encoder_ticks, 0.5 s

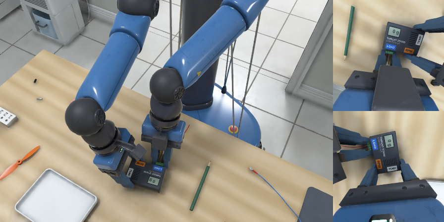R joints 25 9 81 19 -91 91, 480 -324 821, 13 30 -94, 90 -44 -2, 60. L joints -54 36 39 -10 -60 35, 462 -249 819, 28 -12 -95, -40 -92 0, 20. Torso joints 757. Camera 808 -284 1519, -58 8 -81, 16 99 -1
2338,2150,2971,2268,1014,3085,60,1434,2460,2488,1930,1368,2441,20,757

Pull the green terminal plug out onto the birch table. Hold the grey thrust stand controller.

2338,2147,2975,2266,1032,3098,51,1437,2441,2522,1946,1354,2396,10,757
